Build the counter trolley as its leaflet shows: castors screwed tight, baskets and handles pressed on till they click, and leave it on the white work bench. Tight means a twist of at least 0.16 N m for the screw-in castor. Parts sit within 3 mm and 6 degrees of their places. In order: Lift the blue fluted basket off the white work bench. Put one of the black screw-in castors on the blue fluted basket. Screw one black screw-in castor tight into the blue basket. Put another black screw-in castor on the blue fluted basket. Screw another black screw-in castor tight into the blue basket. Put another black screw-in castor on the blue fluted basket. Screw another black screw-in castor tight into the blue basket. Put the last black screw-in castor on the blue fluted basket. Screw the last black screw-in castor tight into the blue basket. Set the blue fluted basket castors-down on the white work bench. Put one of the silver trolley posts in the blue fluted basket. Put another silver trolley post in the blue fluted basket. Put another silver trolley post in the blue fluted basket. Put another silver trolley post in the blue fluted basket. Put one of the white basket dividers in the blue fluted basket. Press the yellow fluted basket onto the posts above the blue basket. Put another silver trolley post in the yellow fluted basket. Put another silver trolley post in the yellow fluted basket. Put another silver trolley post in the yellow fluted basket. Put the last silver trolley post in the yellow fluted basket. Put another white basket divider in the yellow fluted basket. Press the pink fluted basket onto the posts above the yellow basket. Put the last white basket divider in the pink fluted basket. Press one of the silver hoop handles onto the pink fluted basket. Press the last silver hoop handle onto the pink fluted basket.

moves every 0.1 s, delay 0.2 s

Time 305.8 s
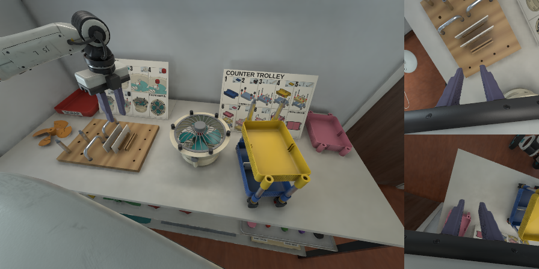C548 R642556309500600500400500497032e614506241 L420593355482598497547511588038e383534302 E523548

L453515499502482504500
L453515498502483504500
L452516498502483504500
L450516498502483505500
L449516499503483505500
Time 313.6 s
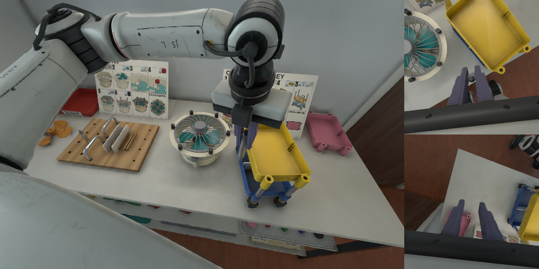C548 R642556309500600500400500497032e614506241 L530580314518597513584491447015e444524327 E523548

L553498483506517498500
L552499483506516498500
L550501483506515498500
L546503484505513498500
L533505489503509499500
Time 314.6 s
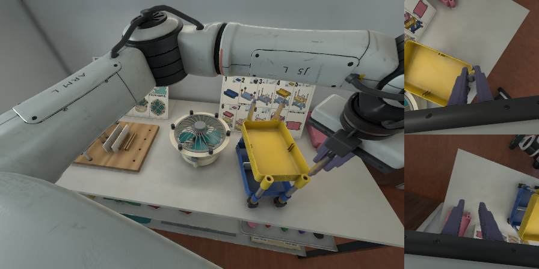C548 R642556309500600500400500497032e614506241 L572581301529594518553500415015e483523315 E523548

L500501500
L500505501
L500509501
L499511501
L499511500
L500510500
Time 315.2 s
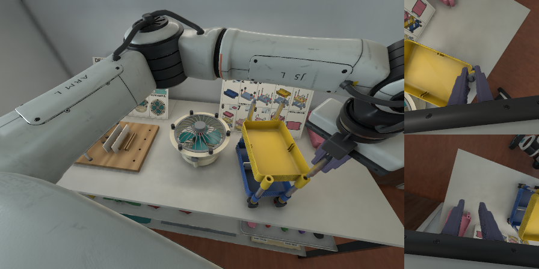C548 R642556309500600500400500497032e614506241 L572583301529594518553500415015e483524315 E523548

L501510500
L500508500
L500506500
hold
hold
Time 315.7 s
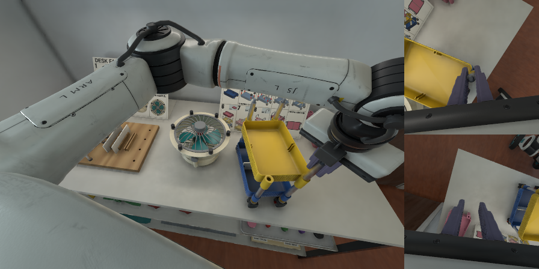C548 R642556309500600500400500497032e614506241 L572588301529594518553500415015e482527315 E523548

L500503500500500500500
hold
L500503501500500500523
hold
hold
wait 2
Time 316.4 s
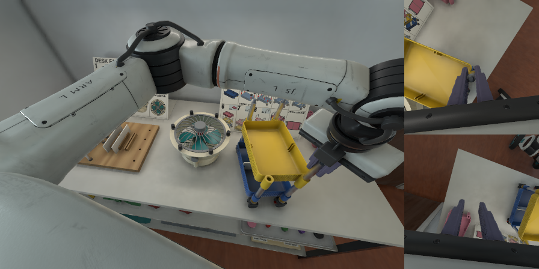C548 R642556309500600500400500497032e614506241 L572588301529594518553500415015e482527316 E523548

hold
L500498499
L500492499
L500483500
L500469500
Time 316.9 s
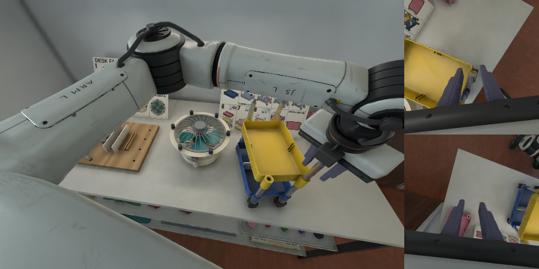C548 R642556309500600500400500497032e614506241 L572588301529594518553500415038e482527316 E523548

L499458500500499500500
L494451502499496500500
L487451504497493500500
L476456508496491500500
L466463511496490500500
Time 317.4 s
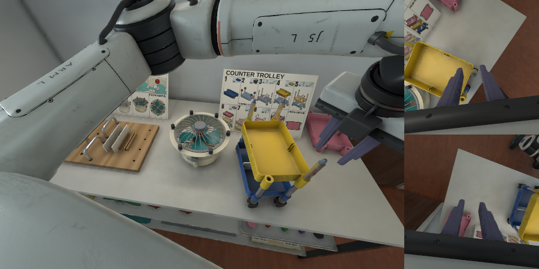C548 R642556309500600500400500497032e614506241 L570568302529594518556499417038e481518314 E523548

L458472514496490500500
L453480516496490501500
L450486517496489501500
L449491517496488501500
L448495517496488501500
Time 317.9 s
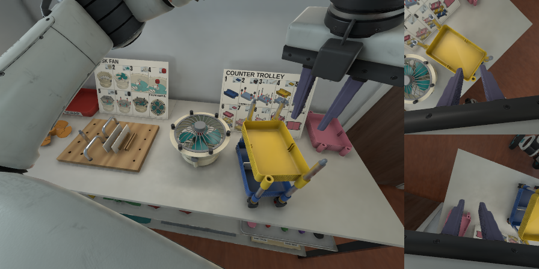C548 R642556309500600500400500497032e614506241 L549551308526595516571493430038e466510319 E523548

L447497516495488501500
L447499517495487501500
L447502517496487501500e451501499
L448504517496487501500e448498494
L448504517495486501500e451503492
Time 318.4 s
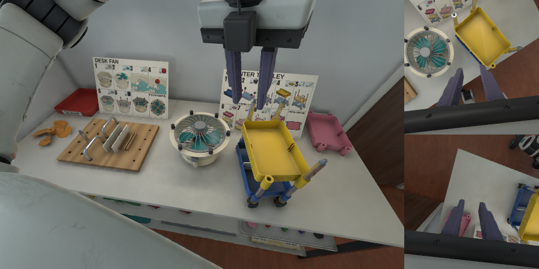C548 R642556309500600500400500497032e614506241 L520548317523596514585488449038e440512324 E523548

L448504517495486502500
L448505517496486502500
L448507516496486501500
L448507516496486501500
L448507516496486502500
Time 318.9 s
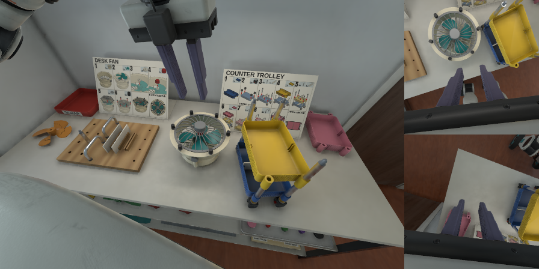C548 R642556309500600500400500497032e614506241 L491550327518598512595485474038e413515319 E523548

L449508516496486502500
L449508517496486502500e467510478
L449508517497486502500
L449509516497486502500
L449510516497486502500
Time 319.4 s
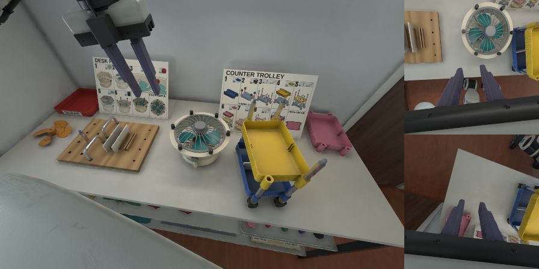C548 R642556309500600500400500497032e614506241 L463555336514599508599486502038e392523309 E523548

L449509517497486502500
L449509517498486502500
L449510516498486502500
L449511516498486502500
L450512517498486502500
